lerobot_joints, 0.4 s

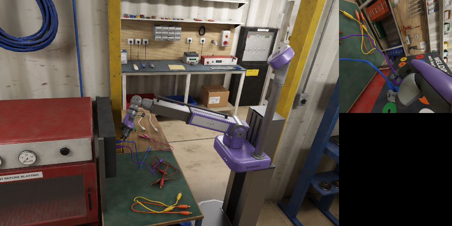R joints 11 104 225 44 -82 -108, 819 -23 315, 53 1 -85, 3 100 3, 30, tips 16 26 121, 26 71 123, 6 71 122, -8 28 68, -18 30 60. Torso joints 703. Base. Camera 973 1306 1157, -28 -85 -45, -96 28 8
{"j1.pos": 11.5, "j2.pos": 103.7, "j3.pos": 225.3, "j4.pos": 43.6, "j5.pos": -81.6, "j6.pos": -107.8, "grip.pos": 32, "thumb_x.pos": 16.1, "thumb_y.pos": 25.8, "thumb_z.pos": 121.4, "index_x.pos": 26.4, "index_y.pos": 70.9, "index_z.pos": 123.5, "middle_x.pos": 5.6, "middle_y.pos": 71.0, "middle_z.pos": 122.2, "ring_x.pos": -8.1, "ring_y.pos": 28.0, "ring_z.pos": 68.3, "little_x.pos": -17.7, "little_y.pos": 30.3, "little_z.pos": 60.2, "t1.pos": 703.1, "forward.pos": 0.0, "left.pos": 0.0, "turn_left.pos": 0.0}

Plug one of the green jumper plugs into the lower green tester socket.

{"j1.pos": 17.4, "j2.pos": 102.8, "j3.pos": 173.5, "j4.pos": 39.4, "j5.pos": -82.5, "j6.pos": -92.2, "grip.pos": 35, "thumb_x.pos": 15.5, "thumb_y.pos": 23.2, "thumb_z.pos": 121.7, "index_x.pos": 24.0, "index_y.pos": 70.8, "index_z.pos": 123.3, "middle_x.pos": 6.2, "middle_y.pos": 71.3, "middle_z.pos": 123.0, "ring_x.pos": -8.6, "ring_y.pos": 30.8, "ring_z.pos": 76.3, "little_x.pos": -17.7, "little_y.pos": 31.4, "little_z.pos": 68.3, "t1.pos": 703.0, "forward.pos": 0.0, "left.pos": 0.0, "turn_left.pos": 0.0}
